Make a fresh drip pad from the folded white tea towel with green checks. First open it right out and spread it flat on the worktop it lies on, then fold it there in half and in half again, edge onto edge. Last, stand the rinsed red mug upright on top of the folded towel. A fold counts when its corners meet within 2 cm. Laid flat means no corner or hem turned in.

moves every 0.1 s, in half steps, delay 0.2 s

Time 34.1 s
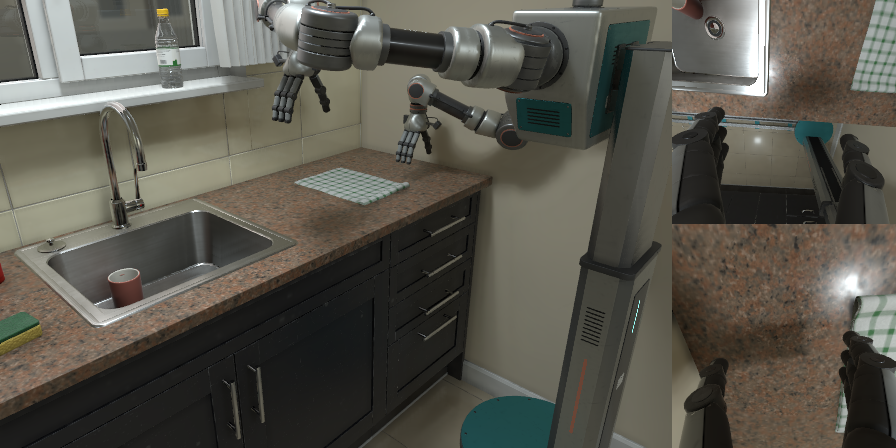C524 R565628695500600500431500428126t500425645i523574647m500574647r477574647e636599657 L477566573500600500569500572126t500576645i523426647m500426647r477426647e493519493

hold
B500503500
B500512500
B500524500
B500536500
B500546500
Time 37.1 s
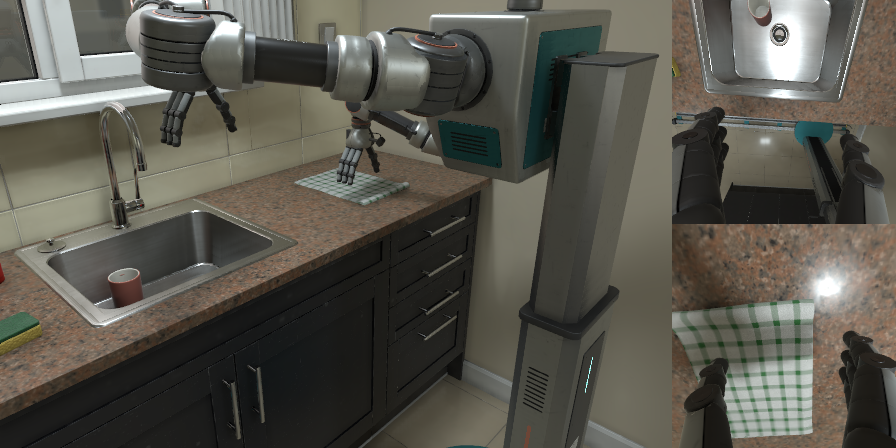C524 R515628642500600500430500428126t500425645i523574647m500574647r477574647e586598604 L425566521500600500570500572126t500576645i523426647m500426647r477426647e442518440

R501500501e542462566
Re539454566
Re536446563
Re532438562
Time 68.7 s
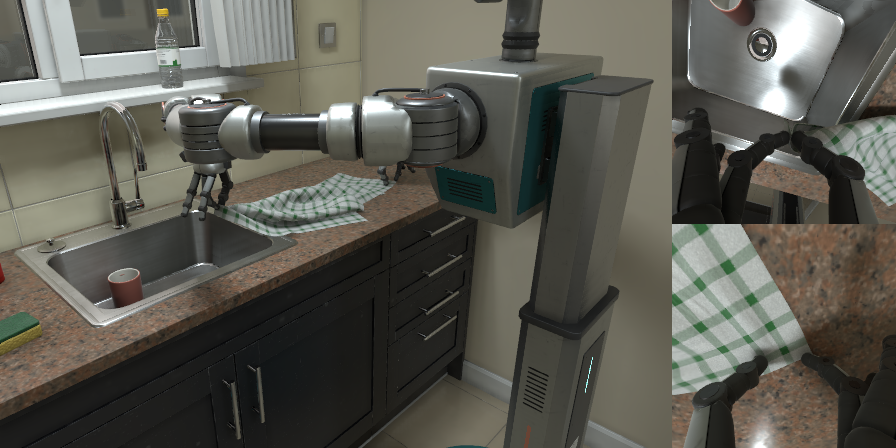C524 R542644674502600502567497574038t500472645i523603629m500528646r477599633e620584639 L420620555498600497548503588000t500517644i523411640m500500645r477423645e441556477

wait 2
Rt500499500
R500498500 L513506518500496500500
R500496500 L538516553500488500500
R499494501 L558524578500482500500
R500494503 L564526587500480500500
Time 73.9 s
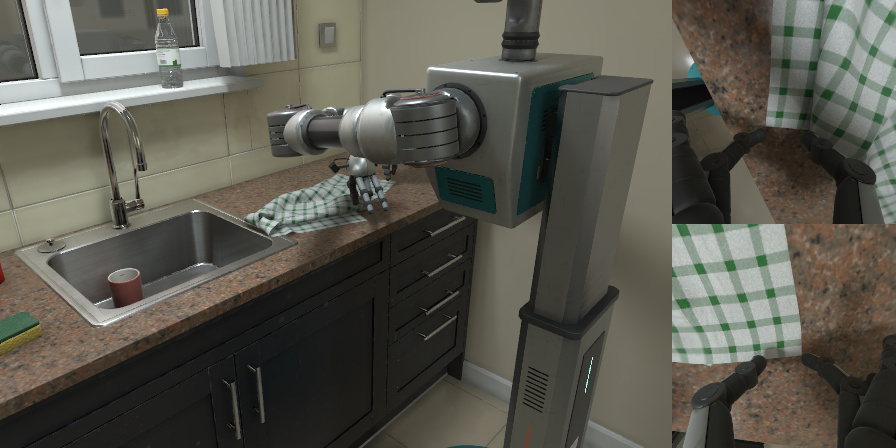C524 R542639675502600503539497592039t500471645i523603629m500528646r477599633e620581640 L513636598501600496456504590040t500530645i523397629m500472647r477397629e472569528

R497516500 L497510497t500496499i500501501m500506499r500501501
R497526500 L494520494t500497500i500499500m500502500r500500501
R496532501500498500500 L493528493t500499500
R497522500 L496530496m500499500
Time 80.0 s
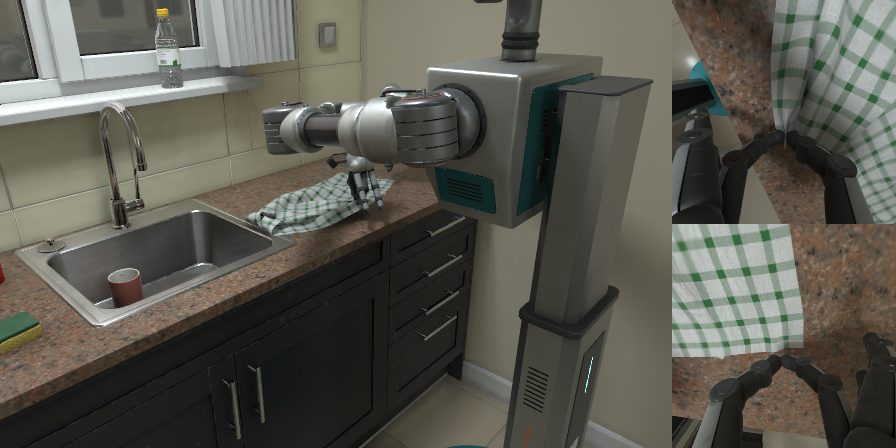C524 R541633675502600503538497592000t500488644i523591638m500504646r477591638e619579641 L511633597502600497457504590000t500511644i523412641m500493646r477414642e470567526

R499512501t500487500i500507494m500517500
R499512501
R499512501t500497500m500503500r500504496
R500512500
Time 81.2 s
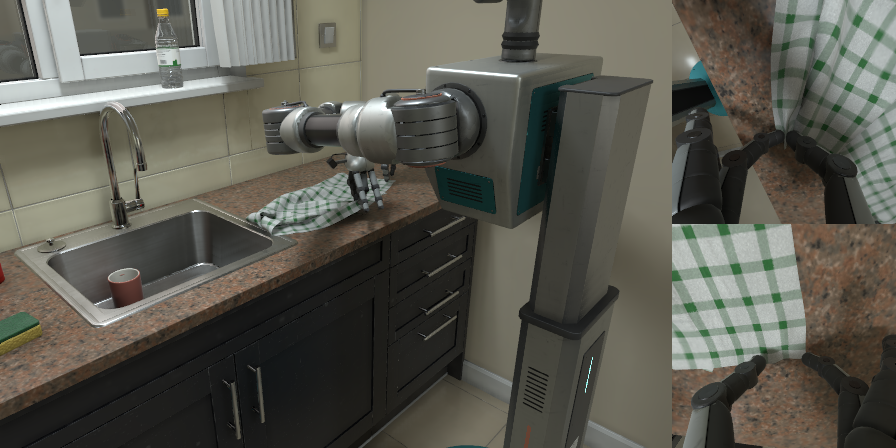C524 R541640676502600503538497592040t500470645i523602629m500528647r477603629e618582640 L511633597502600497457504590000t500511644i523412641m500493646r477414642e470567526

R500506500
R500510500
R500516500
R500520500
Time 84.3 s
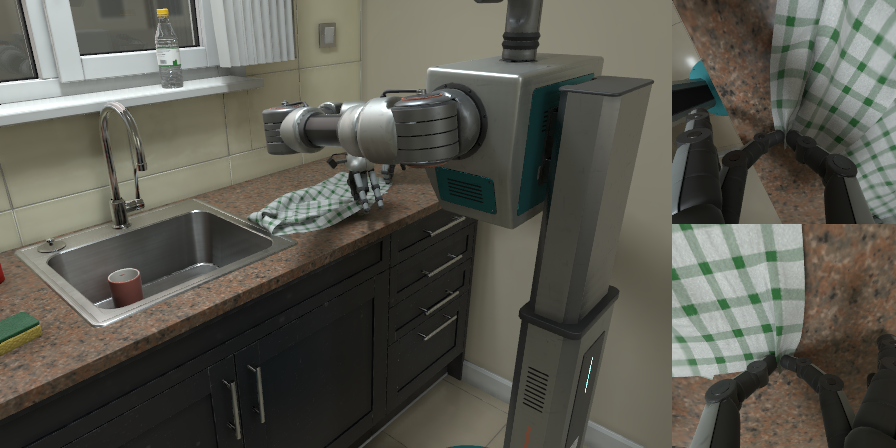C524 R540644676501600503538497592000t500485644i523597633m500503645r477597634e618584640 L511632597502600497457504590000t500511644i523412641m500493646r477414642e470567526

Ri500493504r500493505
Ri500493504r500493504
Ri500493504r500496503
R503504503i500494503r500495503
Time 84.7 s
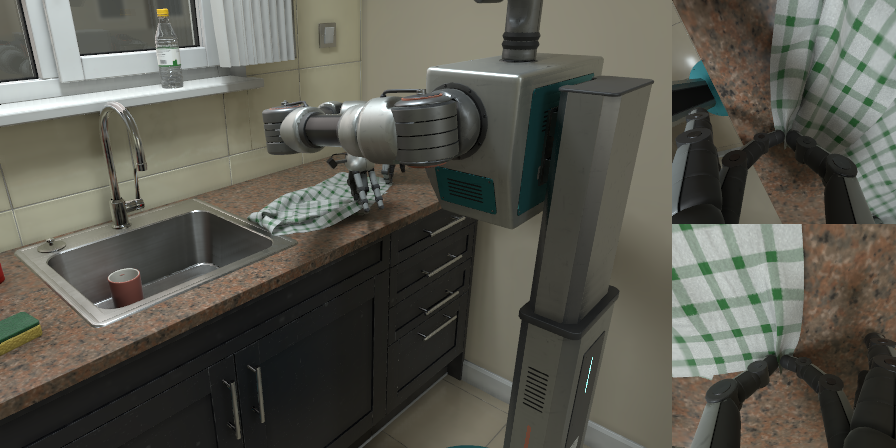C524 R540644676501600503538497592000t500485644i523589639m500503645r477589640e618583640 L511632597502600497457504590000t500511644i523412641m500493646r477414642e470567526

R503494503i500495503r500495503
R501476501i500495503r500498501
R500454500r500498501e507476507
R499448499i500495503
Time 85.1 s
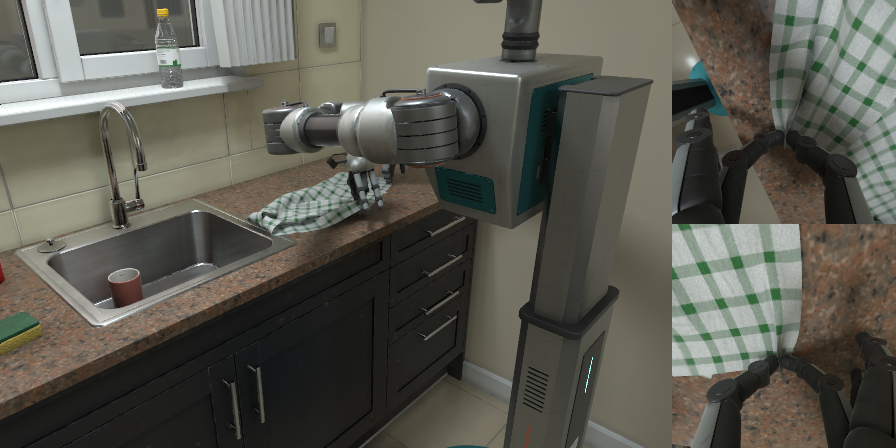C524 R541642676502600503538497592000t500486644i523583642m500503645r477584642e619583640 L511633597502600497457504590000t500511644i523412641m500493646r477414642e470567526

R499458499r500498501
R500476500
Rr500498501
hold
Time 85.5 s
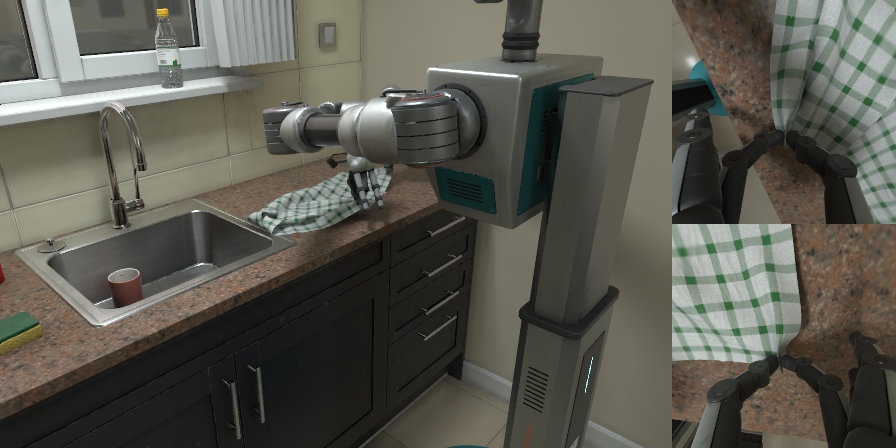C524 R541633676501600503538496592000t500486644i523578645m500503645r477583643e619579641 L511632597502600497457504590000t500511644i523412641m500493646r477414642e470567526

R500500500
Rr500499500
hold
R500500500r500498500 B500503500
Rr500497501 B500510500
Rr500497501 B500514500
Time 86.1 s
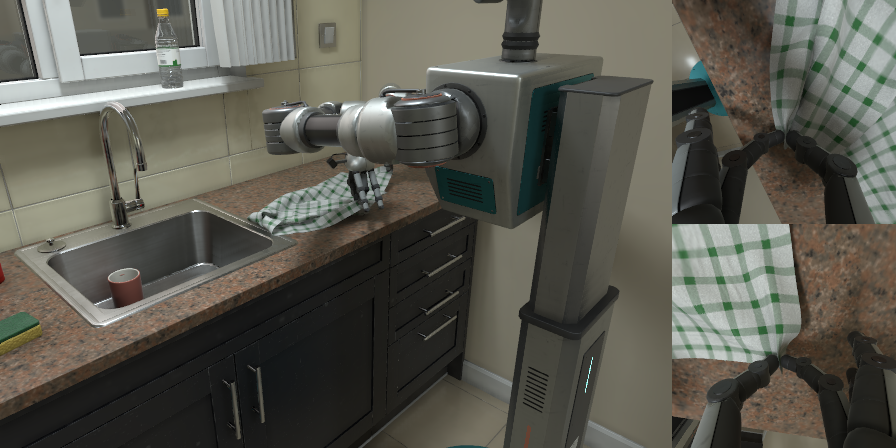C524 R540632676502600503538497592000t500486644i523578645m500503645r477581644e619578641 L511633597502600497457504590000t500511644i523412641m500493646r477414642e470567526

B500511500
hold
hold
hold
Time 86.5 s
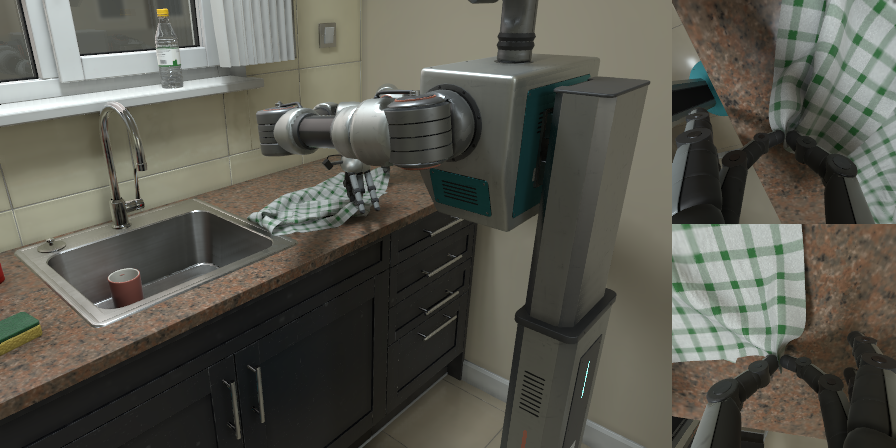C524 R537632672502600503538496592000t500486644i523578645m500503645r477578645e615578638 L507632593502600497457504590000t500511644i523412641m500493646r477414642e467567523

hold
hold
hold
hold
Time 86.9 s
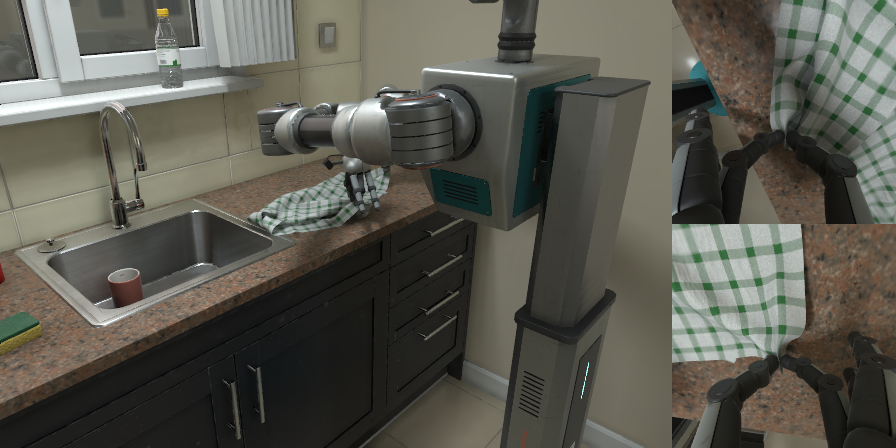C524 R538633673502600503538497592000t500486644i523578645m500503645r477578645e616578638 L509633594502600497457504590000t500511644i523412641m500493646r477414642e467567523

hold
hold
hold
R499484499 L499486499
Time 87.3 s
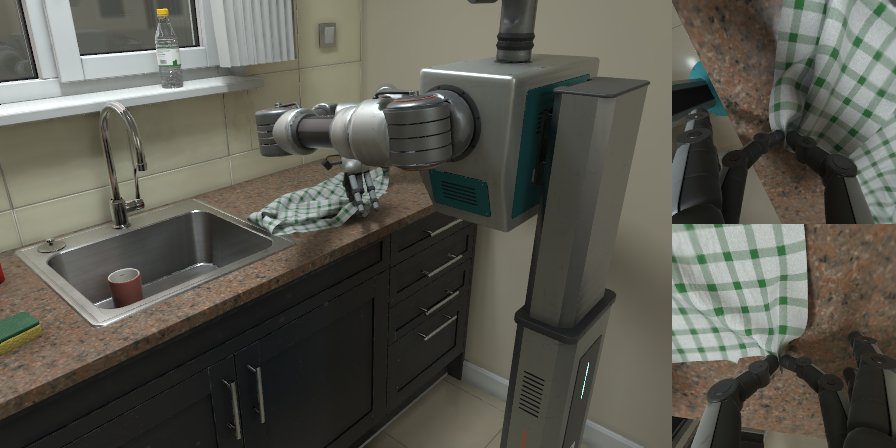C524 R537633673502600503538497592000t500486644i523578645m500503645r477578645e616578638 L508633594502600497457504590000t500511644i523412641m500493646r477414642e467567523

R499468499 L499468499
R501452501 L497452500500502500500
R506442503500502500500 L494440500500508500500
R511434508500506503500 L483434500500518503500
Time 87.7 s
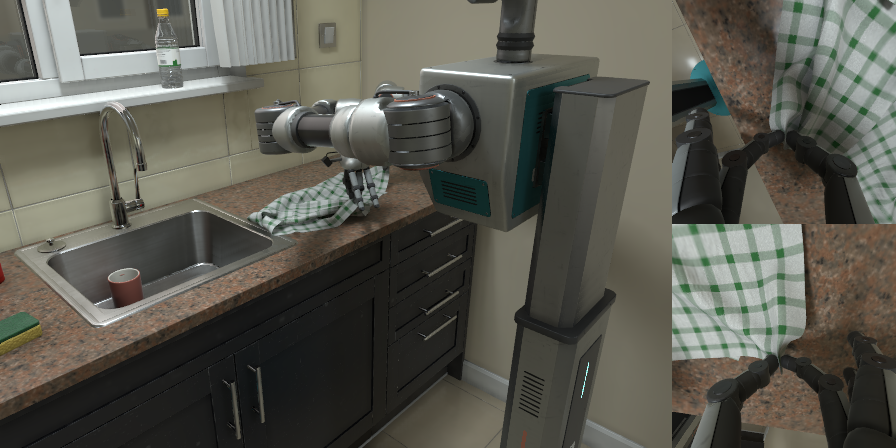C524 R537628673502600503538496592000t500486644i523578645m500503645r477578645e616576639 L508628594502600497457504590000t500511644i523412641m500493646r477414642e467563523

R516432512501510504500 L470432499500530506500
R517432514503510503500 L466432498500534506500
R519434512503510503500 L465434499500536506500
R520434514504512504500 L463434501500536506500
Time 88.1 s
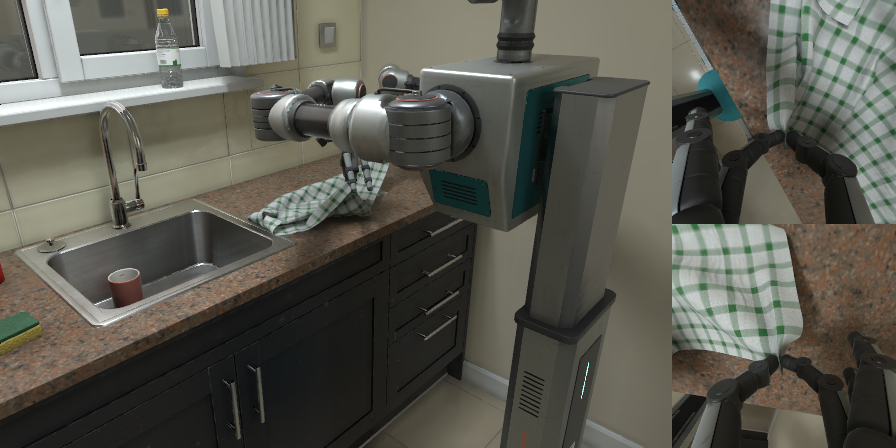C524 R540613675499600504543496590000t500486644i523578645m500503645r477578645e618571640 L503613594499600497473502596000t500511644i523412641m500493646r477414642e464554522

R519434515503512506500e517468505 L465434499500536506500
R519434515501510504500e514460505 L465434499501536504500
R520434517503510503500e514452505 L463432498502534507500
R520430514503512503500e516450504 L460430498502534507500
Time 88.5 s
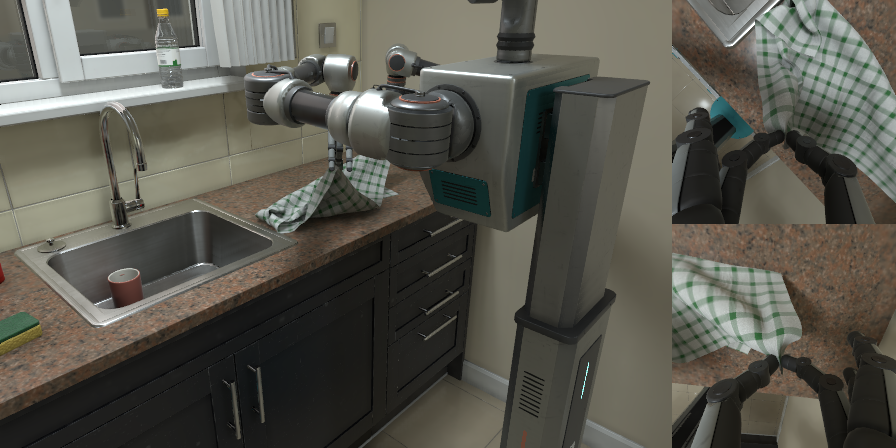C524 R544599678496600507551496586000t500486644i523578645m500503645r477578645e622564641 L495599593494600499500501600000t500511644i523412641m500493646r477414642e462545519

R523424517501512504500e517446503 L458426498500536506500
R524420518501510504500e516450501 L453420499500536506500
R527418521504510504500e514446500 L450416499500536506500e497474492
R527414521504510504500e514440497 L449414498500536506500e497456480
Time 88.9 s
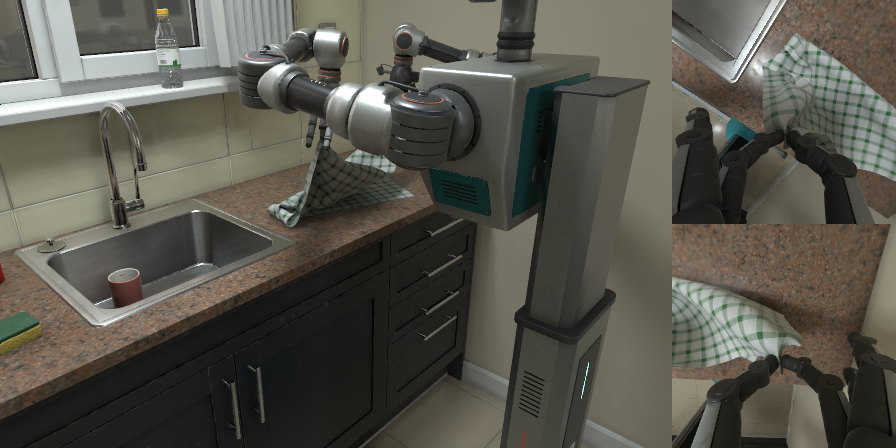C524 R549583682494599509558496581000t500486644i523578645m500503645r477578645e625553642 L486583593490599502527501596000t500511644i523412641m500493646r477414642e460535516

R526410522501512504500e508438494 L445412497502534507500
R527410521501512504500e508436491 L445410497502534507500
R524410521504510504500e504436490 L448412499503534506500
R516412527507508507500e500442489 L448412505506528508500
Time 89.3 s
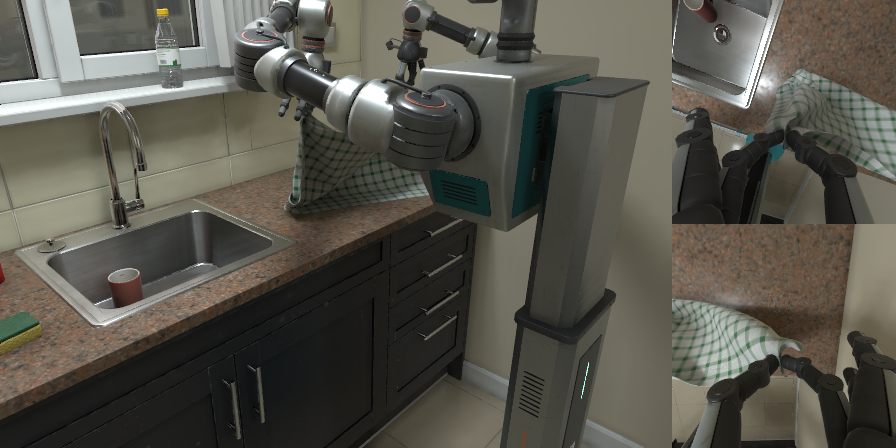C524 R554564687492599512565497576000t500486644i523578645m500503645r477578645e628539641 L474563593486599506551502586000t500511644i523412641m500493646r477413642e460525512

R505412532512506511500e490454490 L448412511507522513500
R492412537514504514500e480462492 L451412519512514517500
R479414541517504517500e472466492 L452412526517508520500
R471414544520502519500e467466491 L454412530520504522500
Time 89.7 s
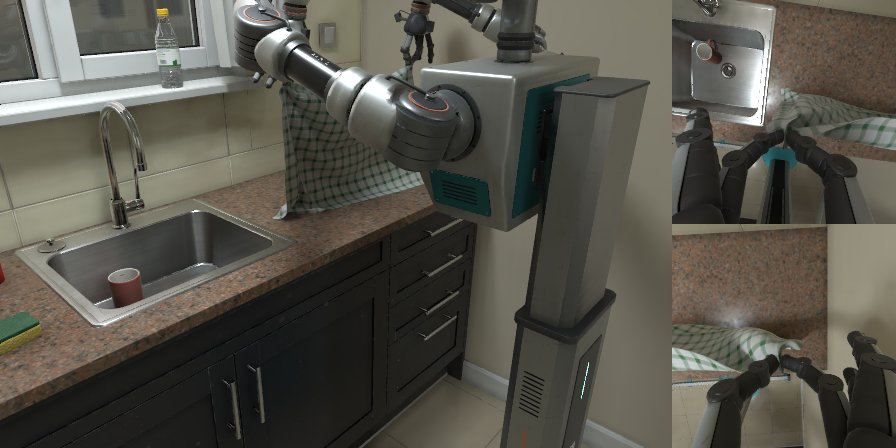C524 R557544693486597518569497572000t500486644i523578645m500503645r477578645e626528639 L463544594481597513567503574000t500511644i523412641m500493646r477413642e463515510

R471420542520500519500e467470491 L455420529520500522500
R481448526513500513500e479480493 L473452519
L492484509506500506500
hold
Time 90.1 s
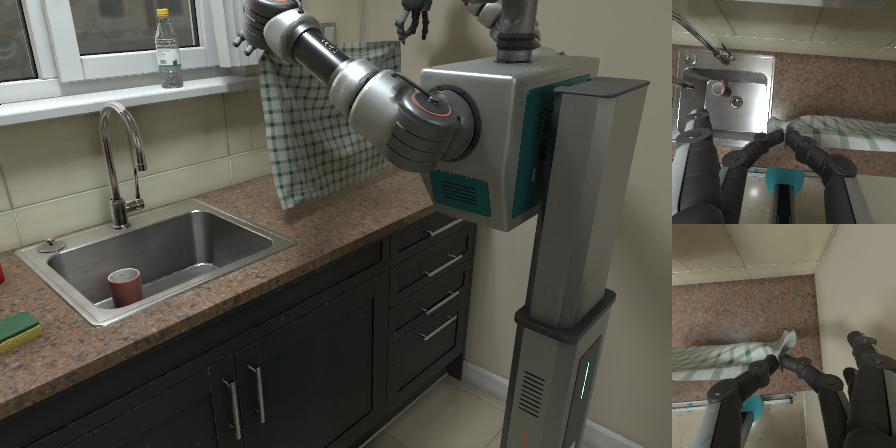C524 R551526702473591530570497571000t500486644i523578645m500503645r477578645e619521637 L453526600468591526569504573000t500511645i523412641m500493646r477413642e469508510

R500502503503500500500
R500500500
hold
hold
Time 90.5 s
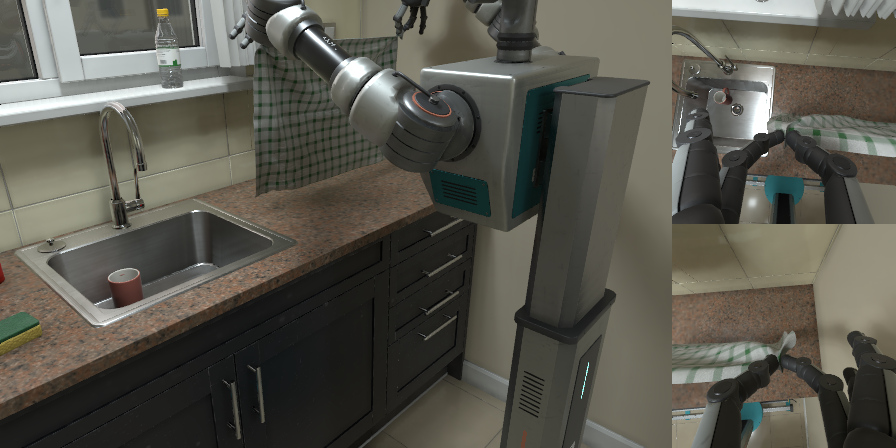C524 R551525703472591532570496571000t500486644i523578645m500503645r477578645e619522637 L452525601467590527569503573000t500511645i523412641m500493646r477413642e469507510

hold
hold
hold
hold
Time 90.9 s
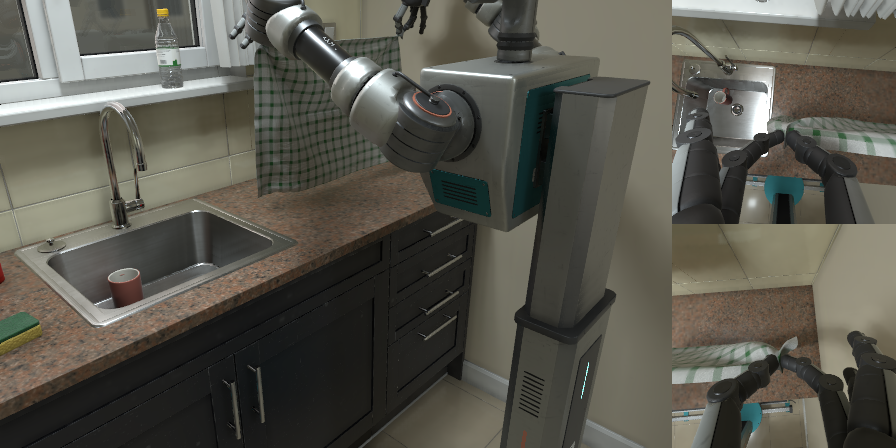C524 R551525703472591532570496571000t500486644i523578645m500503645r477578645e619522637 L452525601467590527569503573000t500511645i523412641m500493646r477413642e469507510

hold
hold
hold
hold
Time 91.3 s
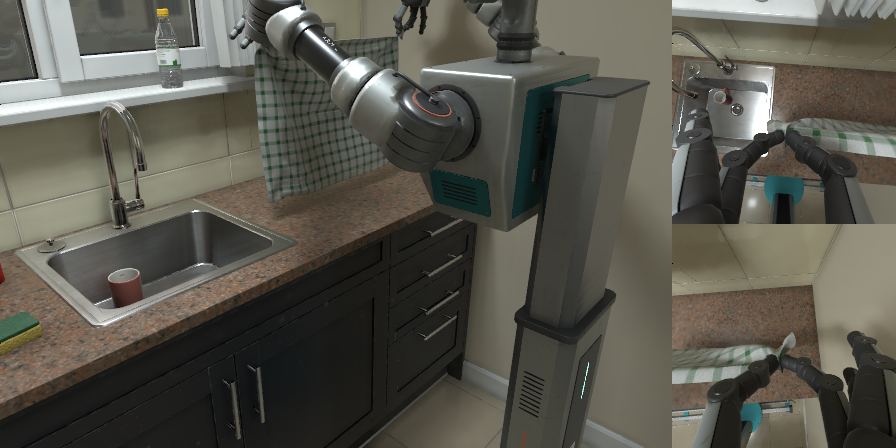C524 R551525703472591532570496571000t500486644i523578645m500503645r477578645e619522637 L452525601467590527569503573000t500511645i523412641m500493646r477413642e469507510

hold
hold
hold
hold
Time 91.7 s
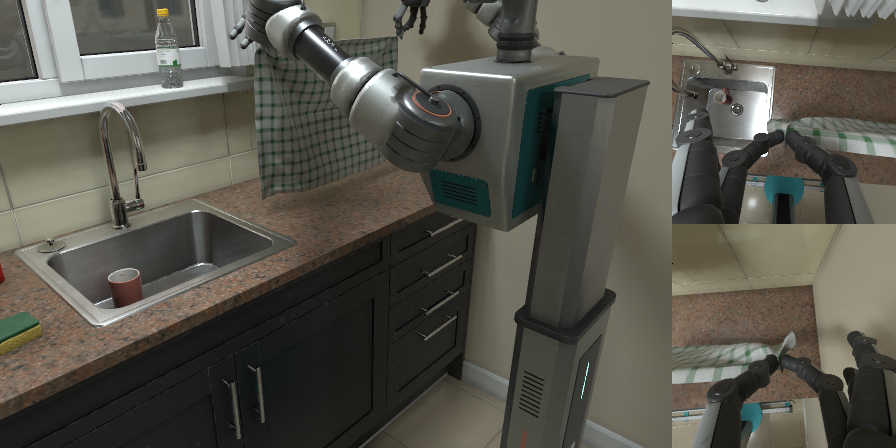C524 R551525703472591532570496571000t500486644i523578645m500503645r477578645e619522637 L452525601467590527569503573000t500511645i523412641m500493646r477413642e469507510

hold
hold
hold
hold
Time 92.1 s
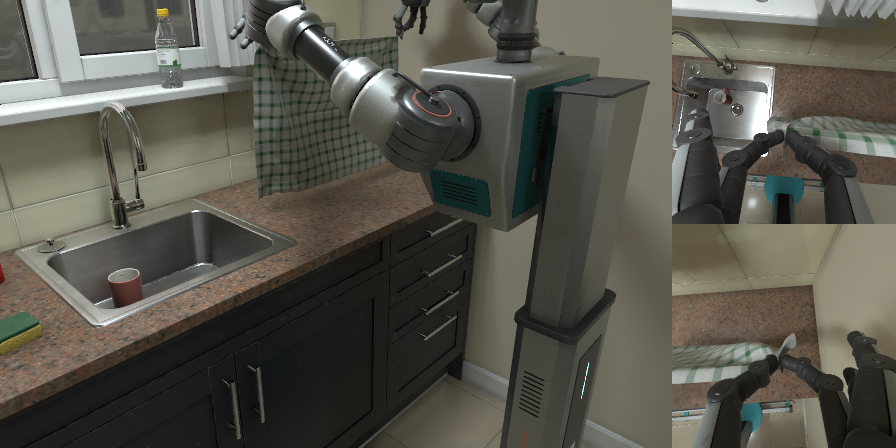C524 R551525703472591532570496571000t500486644i523578645m500503645r477578645e619522637 L452525601467590527569503573000t500511645i523412641m500493646r477413642e469507510

hold
hold
hold
hold
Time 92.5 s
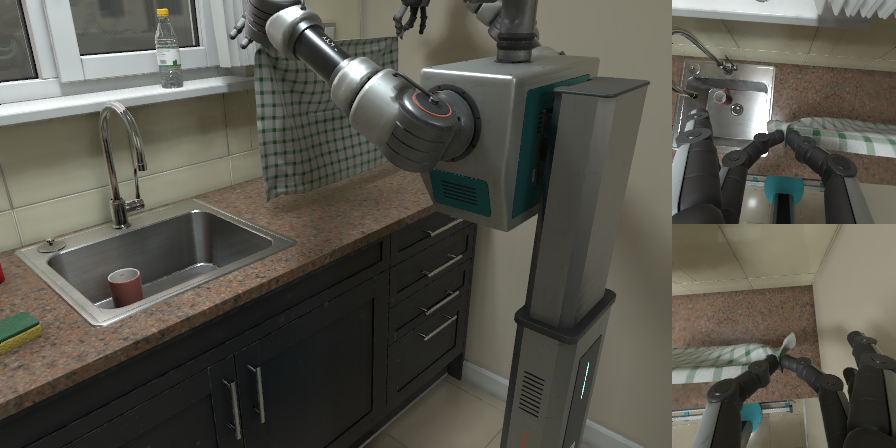C524 R551525703472591532570496571000t500486644i523578645m500503645r477578645e619522637 L452525601467590527569503573000t500511645i523412641m500493646r477413642e469507510

hold
hold
hold
hold
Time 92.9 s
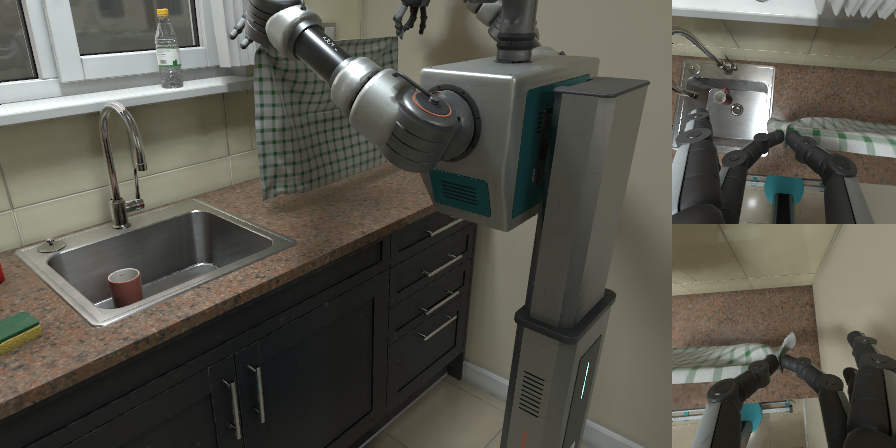C524 R551525703472591532570496571000t500486644i523578645m500503645r477578645e619522637 L452525601467590527569503573000t500511645i523412641m500493646r477413642e469507510

hold
hold
hold
hold
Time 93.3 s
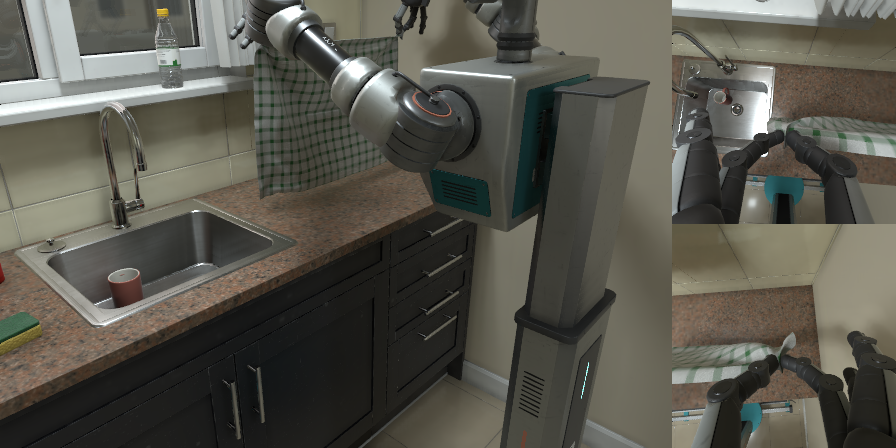C524 R551525703472591532570496571000t500486644i523578645m500503645r477578645e619522637 L452525601467590527569503573000t500511645i523412641m500493646r477413642e469507510

hold
hold
hold
hold
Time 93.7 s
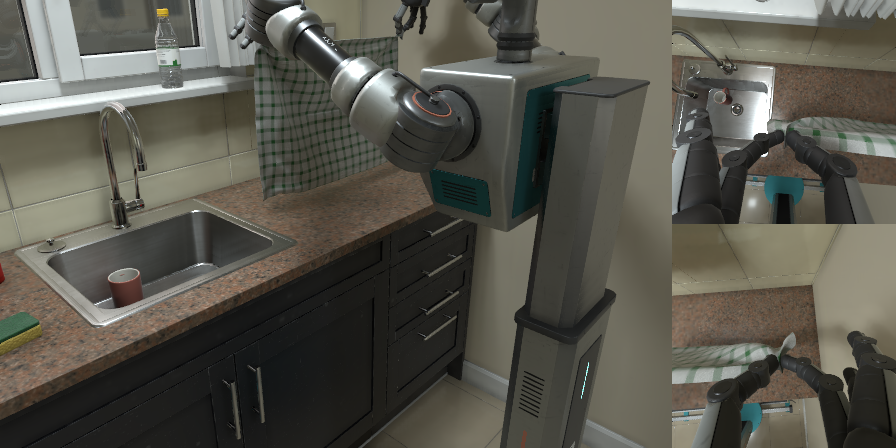C524 R551525703472591532570496571000t500486644i523578645m500503645r477578645e619522637 L452525601467590527569503573000t500511645i523412641m500493646r477413642e469507510

hold
hold
hold
hold
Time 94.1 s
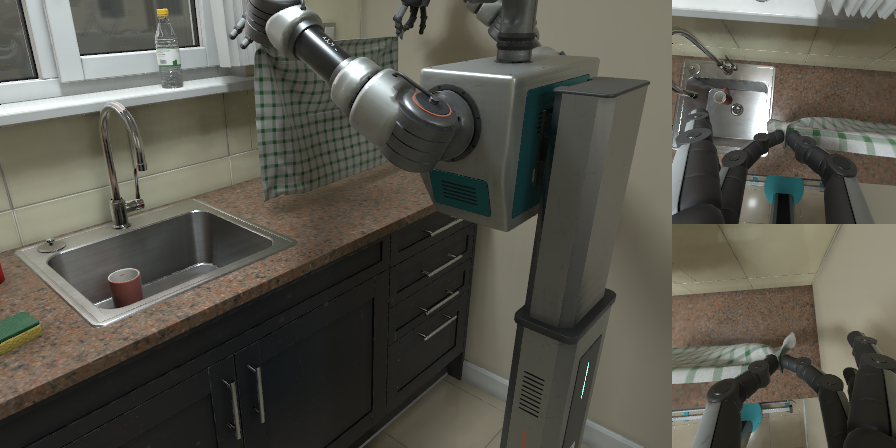C524 R551525703472591532570496571000t500486644i523578645m500503645r477578645e619522637 L452525601467590527569503573000t500511645i523412641m500493646r477413642e469507510

hold
hold
hold
hold
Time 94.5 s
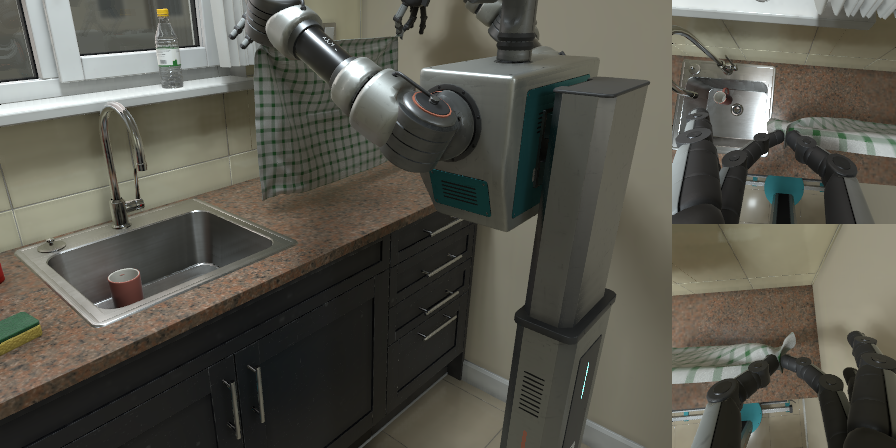C524 R551525703472591532570496571000t500486644i523578645m500503645r477578645e619522637 L452525601467590527569503573000t500511645i523412641m500493646r477413642e469507510

hold
hold
R487500513503500506500 L487500510504500504500
R474500527509500511500 L474500525510500510500
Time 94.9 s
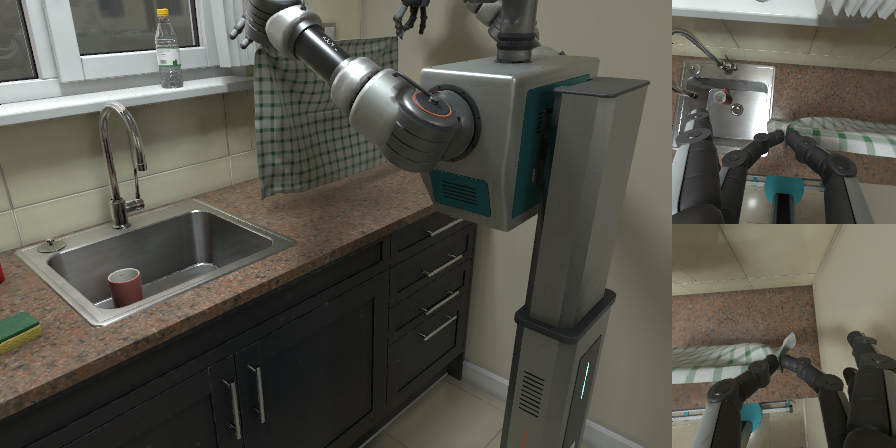C524 R551525703472591532570496571000t500486644i523578645m500503645r477578645e619522637 L452525601467590527569503573000t500511645i523412641m500493646r477413642e469507510

R454502545517500517500 L454502545517500517500
R439504560524500524500 L436504561524498524500
R429504568527500526500 L429504568527498526500
R430504569527500529500e476522507 L429504568527500526500
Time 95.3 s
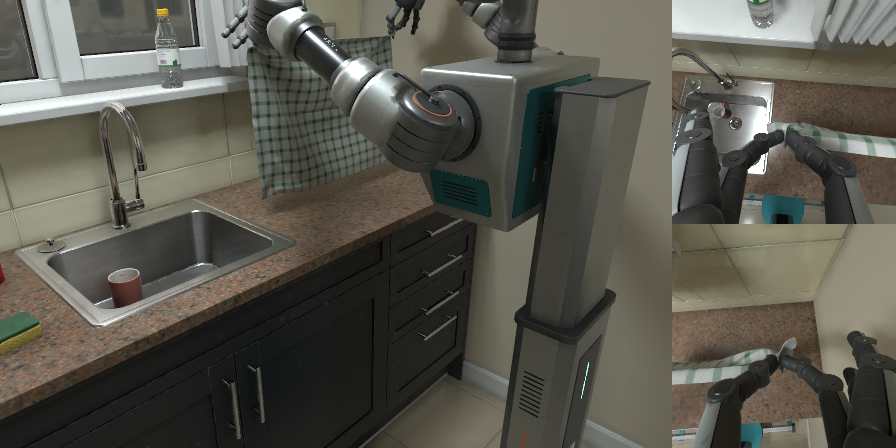C524 R541525712461582542571497571000t500486644i523578645m500503645r477578645e615524638 L443525610456582537568503573000t500511645i523412641m500493646r477413642e469509512

R430504569527500529500e475524503 L429504568527500529500
R430506566527500526500e462528502 L429508568526500528500
R430520569524502524500e448528499 L430520569524500524500
R433536566520502519500 L435536565520500519500
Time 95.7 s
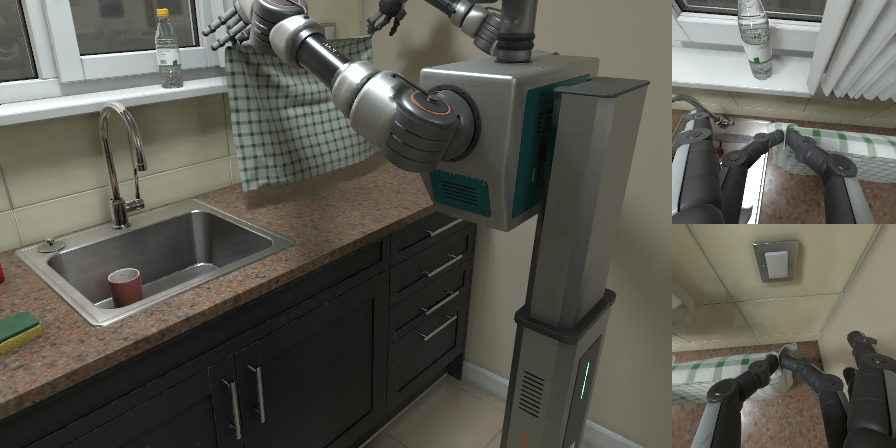C524 R525526727447564555571498571000t500486644i523578645m500503645r477578645e607529638 L427526625442564551567503574000t500511645i523412641m500493646r477413642e471514517

R458554540 L461554540
R492568509501500501500 L492568509501500501500
R527574478493500493500 L522572477493500493500
R549576455487500487500 L546574455487500487500
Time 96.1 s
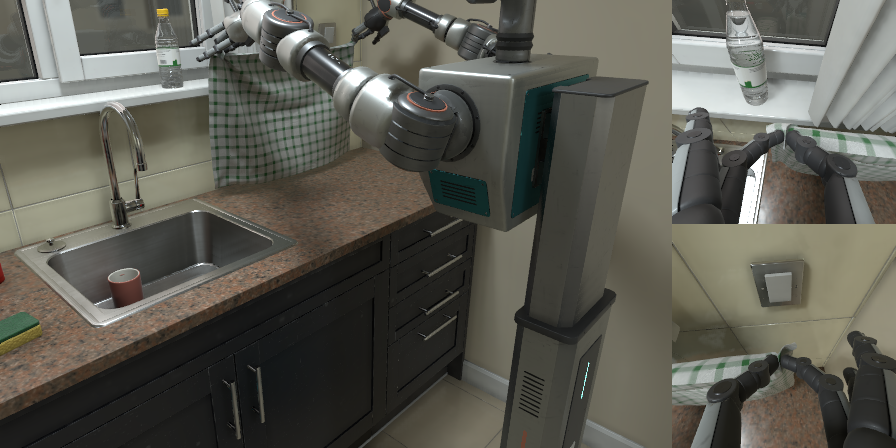C524 R515537736442555560571498570000t500486644i523578645m500503645r477578645e601536638 L417538633437555555567502574000t500511645i523412641m500493646r477413642e471522521

R554576447483500483500e581526511 L554576447484500482500
R554580447481500482500e574516507 L554578447481500479500
R551582450480500481500 L550582448480500481500
R551582450480498481500 L550582448480500481500
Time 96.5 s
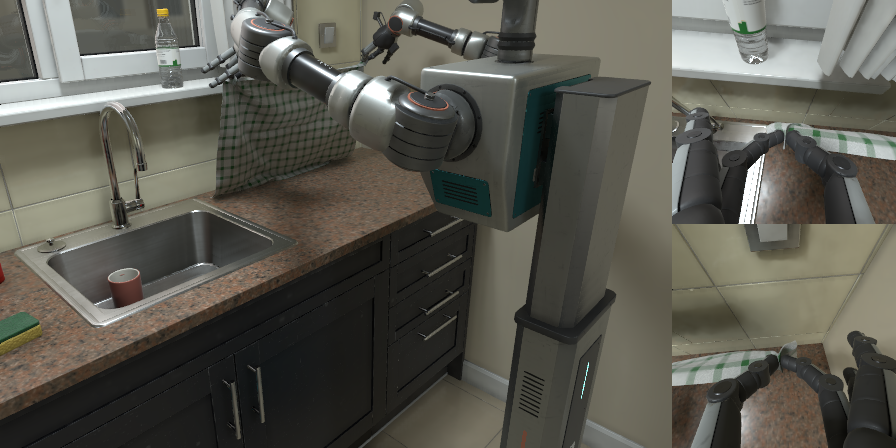C524 R528557724451569553572498570000t500486644i523578645m500503645r477578645e618543642 L430556622445569547567502574000t500511645i523412641m500493646r477413642e461525512

R553580448480498481500 L553580448478500479500
R554578447480500481500 L554578447480500478500
R554580447480500481500 L554578447481500479500
R553580448480498481500 L553578448480500481500
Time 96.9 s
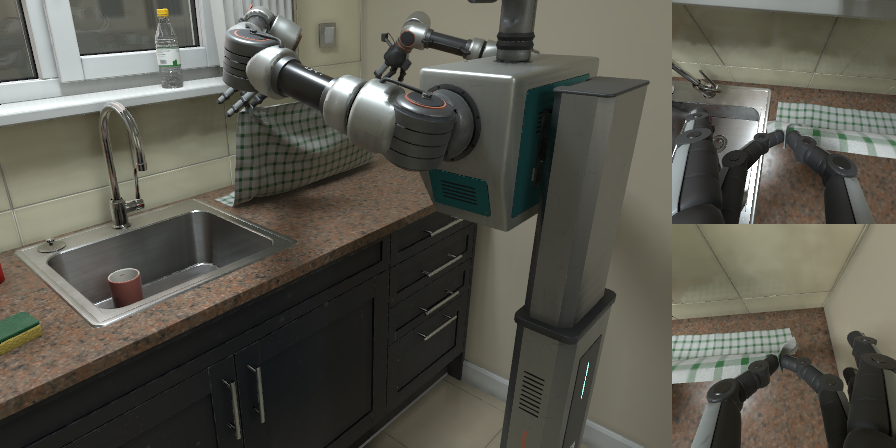C524 R538572714460580544571497570000t500486644i523578645m500503645r477578645e630548641 L440572612455581538568503573000t500511645i523412641m500493646r477413642e455530507

R553580448480498481500 L553580448480500481500
R553580448480500481500e538510492 L553580448480500481500
R554580447481500482500e538508495 L554580447481500482500
R556578445481500482500 L556576445483500483500
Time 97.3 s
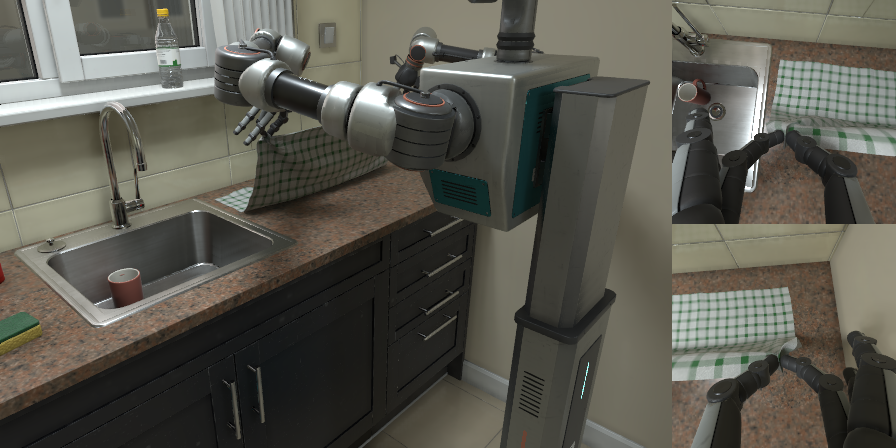C524 R550590702472590532571497571000t500486644i523578645m500503645r477578645e640552640 L452590600467590527568503573000t500511645i523412641m500493646r477413642e451537504

R557576444483500483500 L556576445484500482500
R556576445484500485500 L556576448484500482500
R554578447483498483500 L554576447483500483500
R554576447483500483500 L554576447483500483500
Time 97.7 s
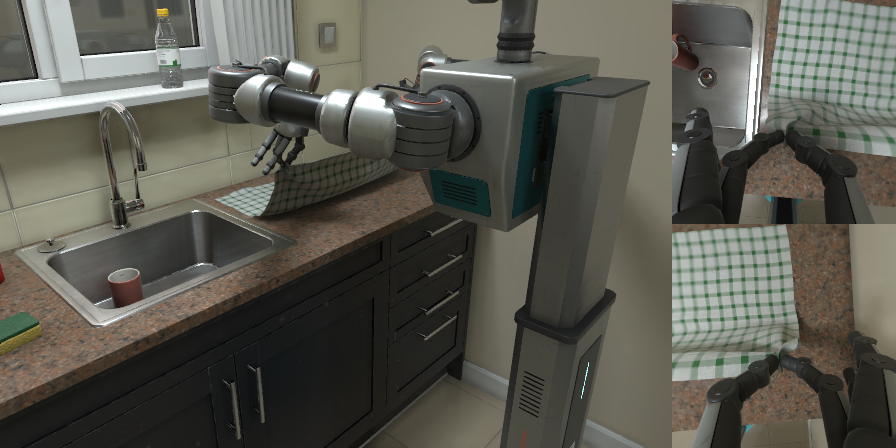C524 R563607690483596521570497571000t500486644i523578645m500503645r477578645e649555638 L465607588478596516569503573000t500511645i523412641m500493646r477413642e448546501

R554576447484500485500 L554578447484500485500
R554576447484500485500 L556578445484500485500
R556574445486500486500 L556574445486500486500
R557570444488500489500 L556568445488500489500
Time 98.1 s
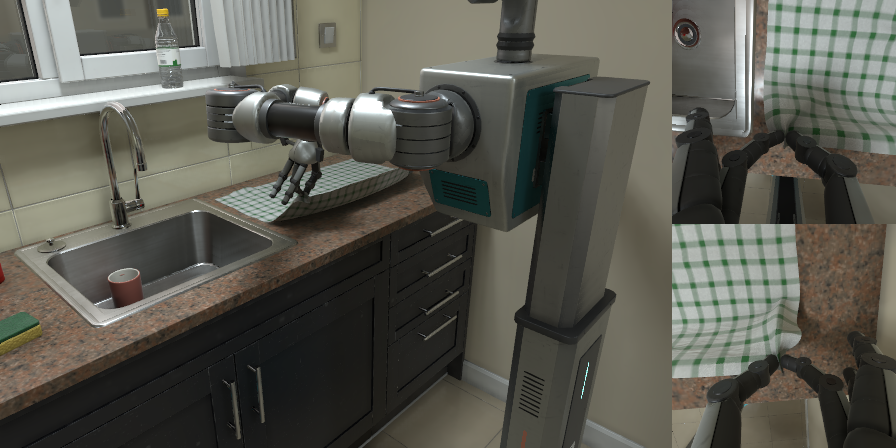C524 R577626677496600508570497572000t500486644i523578645m500503645r477578645e655559635 L479626574491600503569504572000t500511645i523412641m500493646r477413642e447556499

R551558450493500493500e535498484 L551558450493500490500
R543544458494500494500 L542546457496500493500
R531532468 L531532468496500496500
R521522478497500497500 L521522478
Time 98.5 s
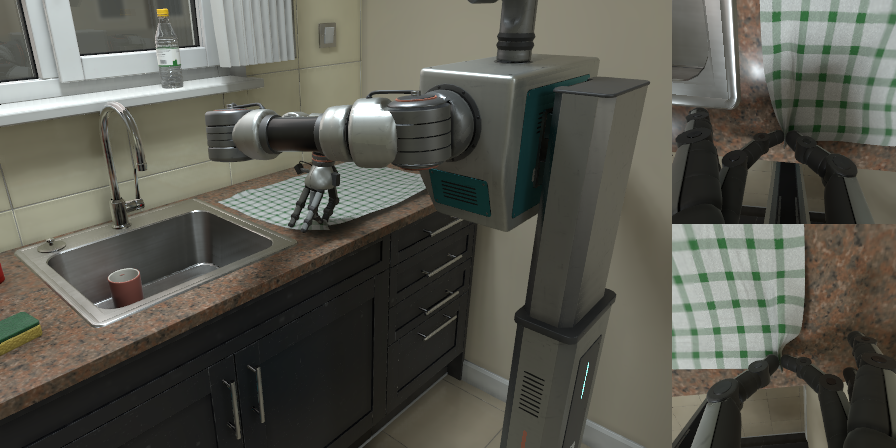C524 R587637667501600504570497572000t500486644i523578645m500503645r477578645e663559632 L488637565497600499569503572000t500511644i523412641m500493646r477413642e447564497

R511512491 L511512491
R504504499 L503504497
L500500500
hold
